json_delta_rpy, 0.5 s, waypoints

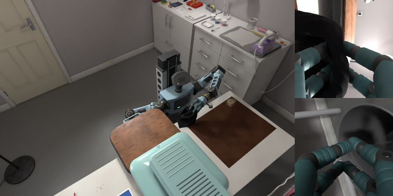R 349 -727 329, 75 -40 -52, -45 28 -85, 0, tips 16 3 128, 19 12 134, -19 4 132, -19 -5 132. L 383 -144 849, 9 -98 -20, 2 -19 98, 1, tips 18 0 128, 19 -16 129, -19 -18 130, -19 0 128. Camera 995 -825 1991, -59 31 -74, 53 85 -7

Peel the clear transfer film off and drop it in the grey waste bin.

{"right": {"position": {"x": -3.7, "y": -10.8, "z": 1.7}, "rotation": {"roll": -5.0, "pitch": 7.4, "yaw": 5.3}, "thumb": {"thumb_x": 2.0, "thumb_y": 15.8, "thumb_z": -11.0}, "index": {"index_x": 0.0, "index_y": -41.9, "index_z": -28.8}, "middle": {"middle_x": 0.0, "middle_y": -36.4, "middle_z": -27.8}, "ring": {"ring_x": 0.0, "ring_y": 34.5, "ring_z": -26.1}}, "left": {"position": {"x": 0.0, "y": 0.0, "z": 0.2}, "thumb": {"thumb_x": 0.0, "thumb_y": -15.4, "thumb_z": -9.4}, "index": {"index_x": 0.0, "index_y": 28.1, "index_z": -15.0}, "middle": {"middle_x": 0.0, "middle_y": 29.3, "middle_z": -15.6}, "ring": {"ring_x": 0.0, "ring_y": -25.4, "ring_z": -18.3}}}
